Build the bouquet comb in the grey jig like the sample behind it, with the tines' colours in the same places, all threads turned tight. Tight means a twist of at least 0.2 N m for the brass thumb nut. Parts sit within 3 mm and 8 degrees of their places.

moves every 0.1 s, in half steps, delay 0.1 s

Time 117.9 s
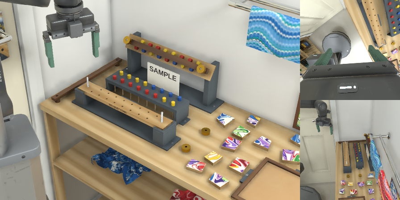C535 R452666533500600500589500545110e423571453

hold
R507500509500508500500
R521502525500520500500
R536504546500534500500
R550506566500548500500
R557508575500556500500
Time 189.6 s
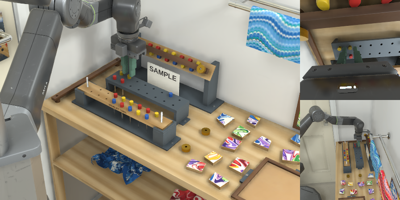C535 R484719600500600500579500439019e446622524

R499510497
hold
R499496497
hold
R499498497500500500480
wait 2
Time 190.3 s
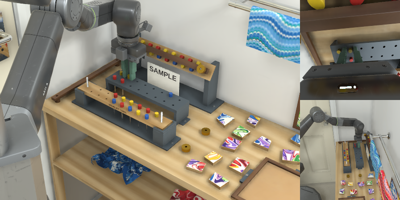C535 R484722600500600500579500439019e446624525

hold
hold
hold
R501486498
R501462498
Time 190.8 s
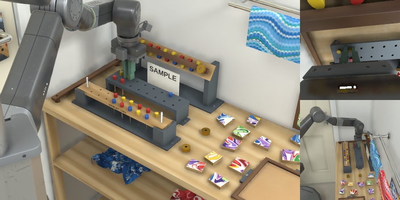C535 R484722600500600500579500439010e446624525

R499438497
R499422497
R498426495
R495448490
R485468471
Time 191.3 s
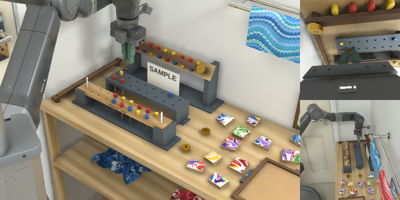C535 R484705600500600501579500439010e445617521

R473482445
R462488424
R456494411
R454498406
R454498406498500499500
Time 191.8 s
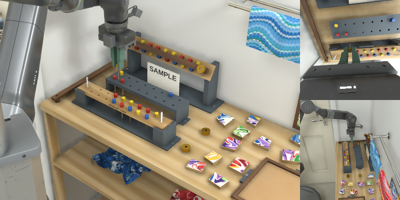C535 R475702583500600501579501439010e440602510

R461500421
R475502446
R487504472
hold
R497498497
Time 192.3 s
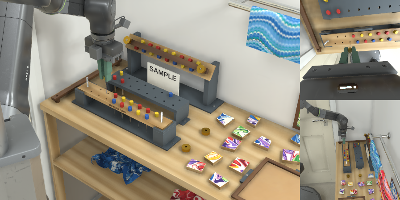C535 R468703568500600500579500439010e435592499

hold
R499498497
R499506497
R499520497
R499532497
R499540497
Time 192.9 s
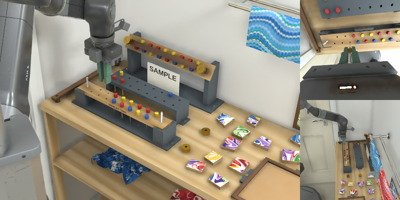C535 R468706568500600500579500439010e435592499

R500544496
R501548498
R501544498
R499536497
R499522497
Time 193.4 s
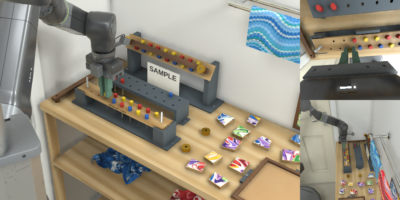C535 R468718568500600500579500439010e437597505

R499508497
hold
hold
R499498497500500500510
R499498497500500500509
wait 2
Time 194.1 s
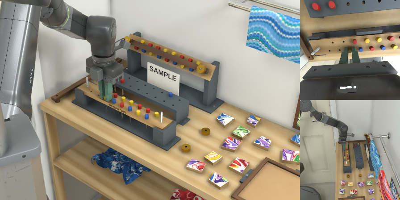C535 R468720568500600500579500439018e437599507

hold
hold
R501490498
R501474498
R502468507
R507474522
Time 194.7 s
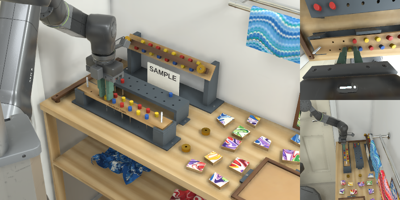C535 R468718568500600500579500439019e437598506

R517486540
R525494558
R530498569
R531500571
R529502564
